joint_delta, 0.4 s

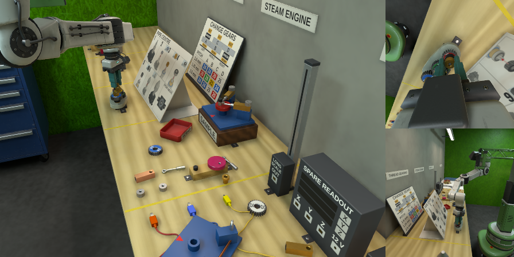R joints -42 78 -102 36 -87 73 125, 603 586 77, 0 0 -100, 71 71 0, 24. Torso joints 527. Base. Camera 477 -788 683, 29 79 -54, 94 -34 0

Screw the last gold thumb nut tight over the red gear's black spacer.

R500501500500500501505515 B500500500
